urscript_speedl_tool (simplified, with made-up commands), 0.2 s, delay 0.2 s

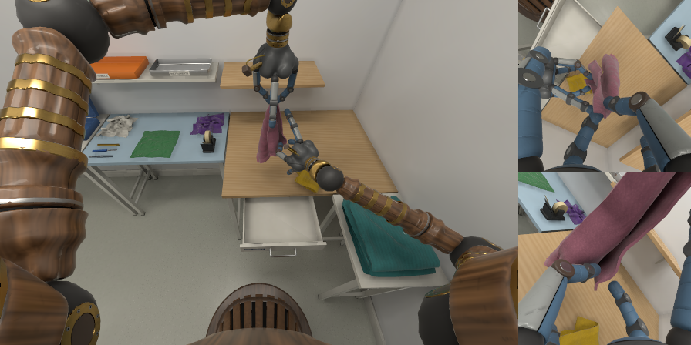R 117 578 601, -38 31 87, 92 0 40, 26, tips 0 -23 179, 146 0 157, 0 23 179, -145 0 159. L 48 372 607, 0 100 9, -100 0 6, 0, tips 0 11 176, 116 0 177, 2 -9 175, -115 0 177. Base. Head 0 52. Camera 1659, 0 79 61, 100 0 0

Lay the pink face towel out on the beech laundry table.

right: speedl(in_tool([0.000, 0.000, 0.000, 0.00, 0.00, 0.00]), a=5)
right: rq_move(241)
right: set_thumb([0.000, 0.033, -0.018])
right: set_index([-0.031, 0.000, 0.023])
right: set_middle([0.000, -0.049, -0.025])
right: set_ring([0.013, 0.000, 0.016])
left: speedl(in_tool([0.000, 0.000, 0.000, 0.00, 0.00, 0.00]), a=5)
left: rq_move(254)
left: set_thumb([0.000, 0.000, 0.000])
left: set_index([0.000, 0.000, 0.000])
left: set_middle([0.000, 0.000, 0.000])
left: set_ring([0.000, 0.000, 0.000])
set_base([0.000, 0.000, 0.00])
set_head([0.00, 0.00])
